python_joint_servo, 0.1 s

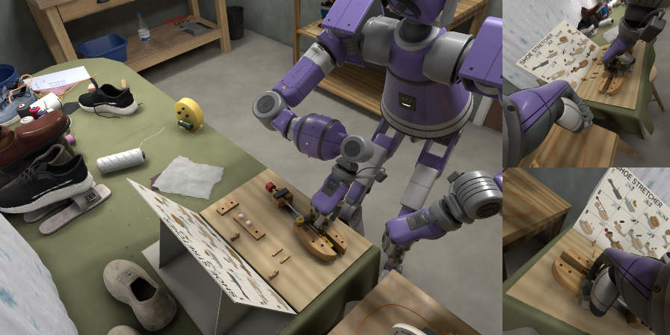R joints 87 22 -87 117 21 -101 97, 444 6 785, 0 0 -100, 99 -17 0, 4, tips 18 33 106, 18 59 108, 6 46 62, -10 43 56. L joints 69 66 -43 119 77 -61 -7, 469 203 870, 0 0 -100, -64 77 0, 0, tips 15 -42 124, 22 -51 126, 4 -50 125, -12 -51 122. Torso joints 374. Base. Camera 1008 325 1595, -50 -53 -68, -67 74 -8
right.servo_j([1.513, 0.377, -1.518, 2.035, 0.359, -1.767, 1.693])
right.gripper.move(0.004)
right.move_thumb(0.018, 0.033, 0.106)
right.move_index(0.018, 0.059, 0.108)
right.move_middle(0.006, 0.046, 0.062)
right.move_ring(-0.010, 0.043, 0.056)
left.servo_j([1.211, 1.144, -0.746, 2.068, 1.345, -1.067, -0.130])
left.gripper.move(0.000)
left.move_thumb(0.015, -0.042, 0.124)
left.move_index(0.022, -0.051, 0.126)
left.move_middle(0.004, -0.050, 0.125)
left.move_ring(-0.012, -0.051, 0.122)
torso.move(0.374)
base.move(0.000, 0.000, 0.000)

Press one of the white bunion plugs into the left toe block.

right.servo_j([1.500, 0.377, -1.527, 2.016, 0.342, -1.747, 1.693])
right.gripper.move(0.000)
right.move_thumb(0.020, 0.050, 0.097)
right.move_index(0.022, 0.041, 0.097)
left.servo_j([1.212, 1.142, -0.746, 2.066, 1.345, -1.068, -0.131])
left.move_thumb(0.015, -0.045, 0.123)
left.move_index(0.021, -0.047, 0.124)
left.move_middle(0.004, -0.050, 0.124)
left.move_ring(-0.012, -0.052, 0.122)
